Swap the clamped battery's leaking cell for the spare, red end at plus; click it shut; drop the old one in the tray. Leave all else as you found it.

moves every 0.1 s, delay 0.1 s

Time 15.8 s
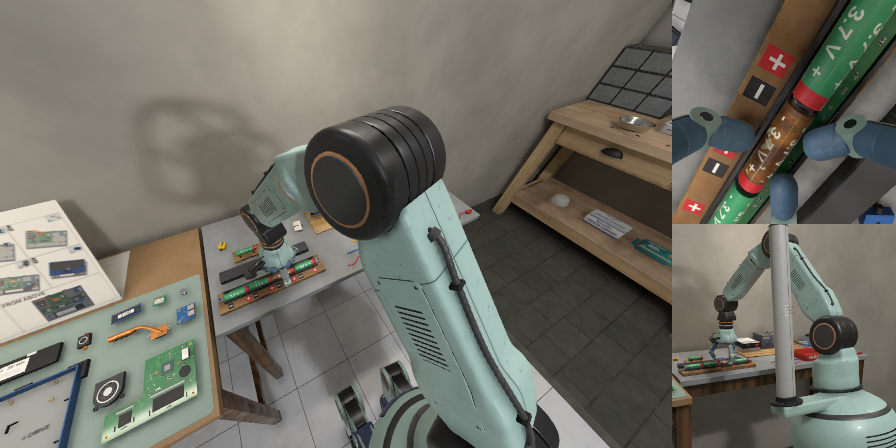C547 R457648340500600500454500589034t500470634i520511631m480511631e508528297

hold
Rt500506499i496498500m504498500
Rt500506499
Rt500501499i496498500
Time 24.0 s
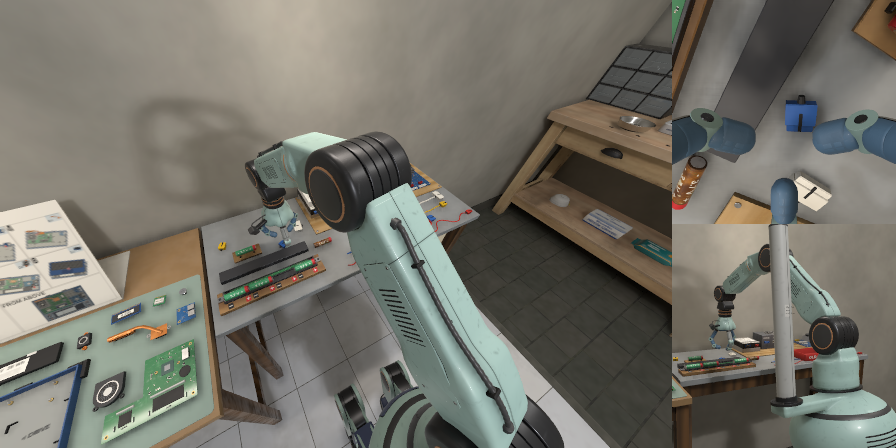C547 R452640369500600499454501589040t500472633i524514633m476514633e504541309

R451501493
R455501493501500500500
R461500494
R471500496
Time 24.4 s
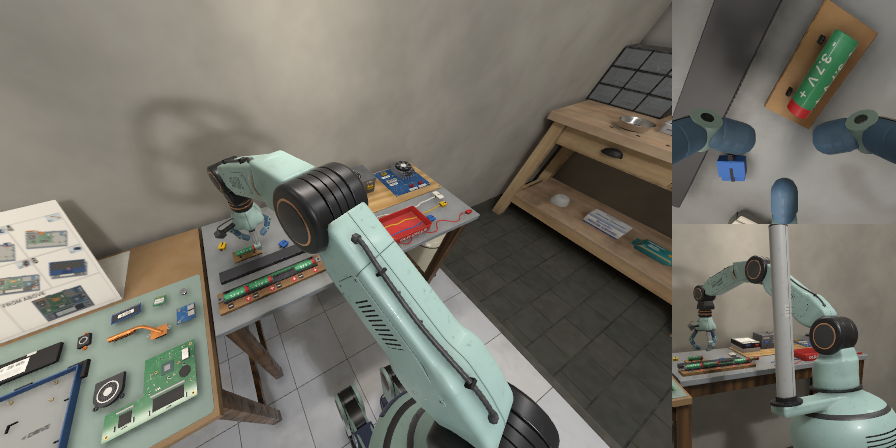C547 R431640365501600500455501589040t500472633i524514633m476514633e492552309

R480501497
R490500499
hold
R500500500
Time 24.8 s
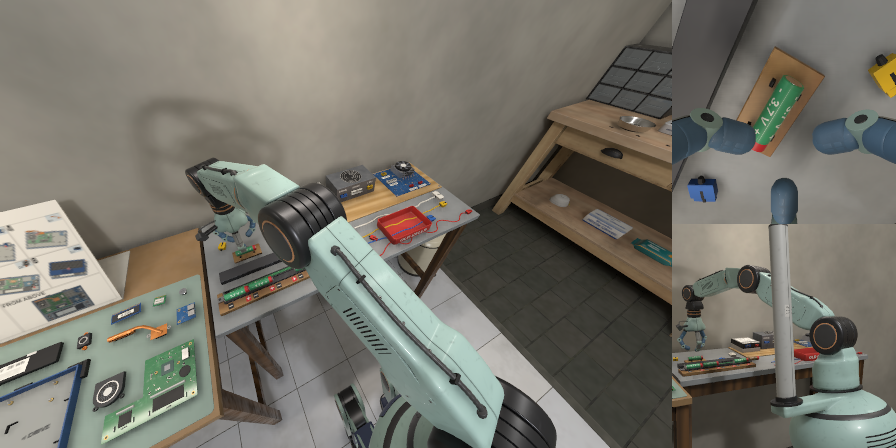C547 R421640364500600500455500589040t500472633i524514633m476514633e487559309

hold
R501501500t500501500i499500500m501499500
R501507499
R502514498500499500500
R502518498
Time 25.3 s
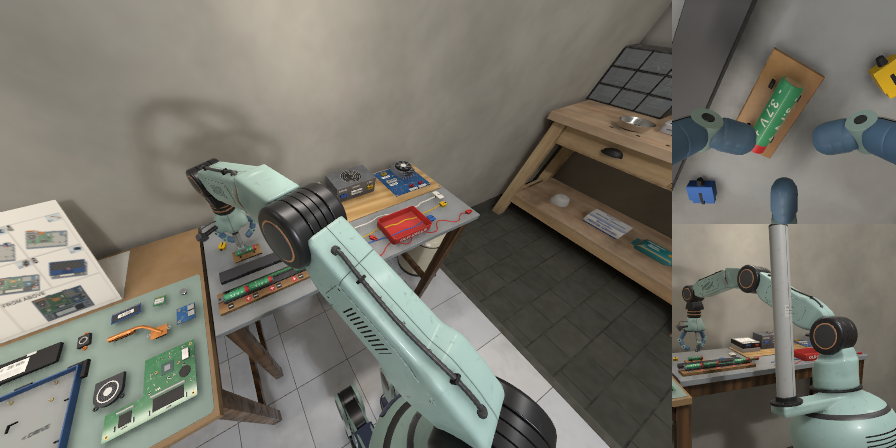C547 R421641364500600500455500589039t500473633i524514632m477514633e486559309

R501516498
R500515499
R500513499
R500508500
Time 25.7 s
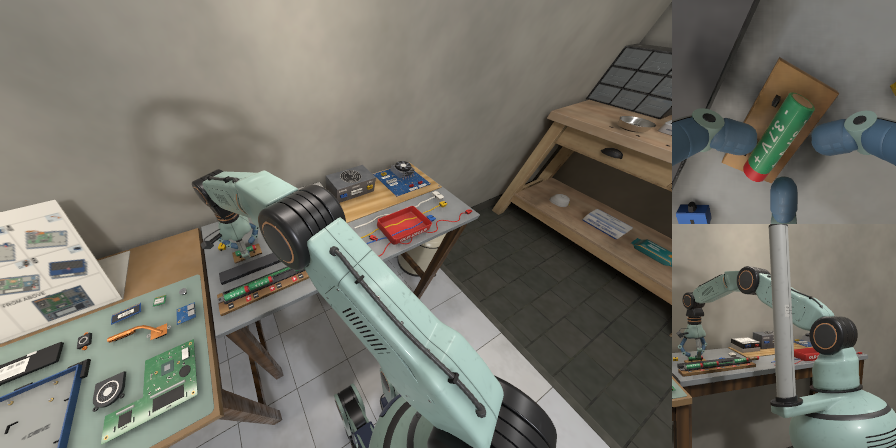C547 R422648363500600500454500589038t500473633i523514632m477513633e486561310

hold
hold
Rt500506500i495497500m505497500
Rt500512500i490494500m511494500
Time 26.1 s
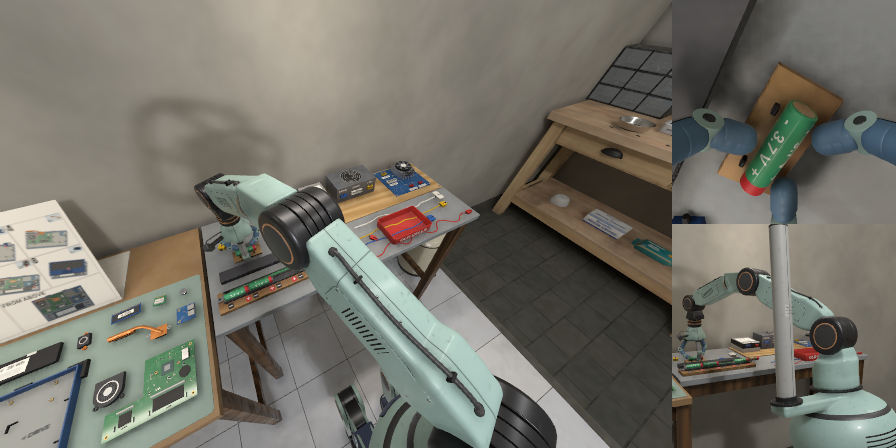C547 R422650363500600500454500589038t500473633i523514632m477513633e486561310

Rt500511500i490494500m511494500
Rt500498500i492495500
Rt500500497i499499497m502498497
Rt500504495i496497494m504496494
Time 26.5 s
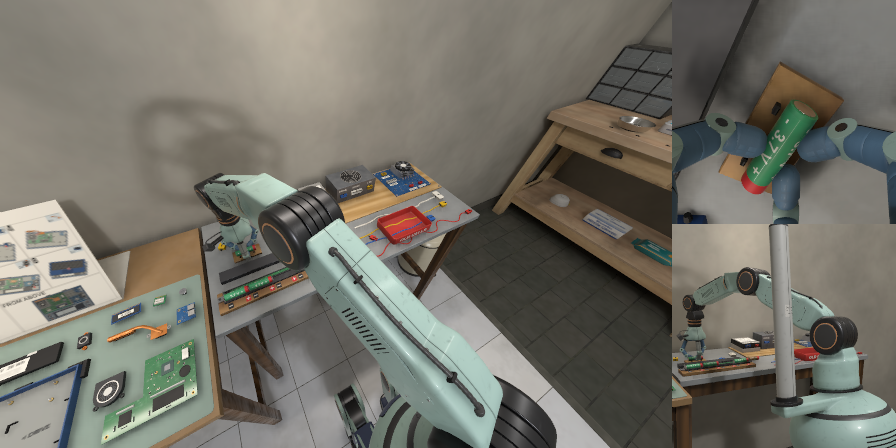C547 R422650363500600500454500589020t500478634i514509633m487509634e486561310

Rt500507495i494496493m506495493
hold
Rt500509496i494494496m507494495
Ri495494497
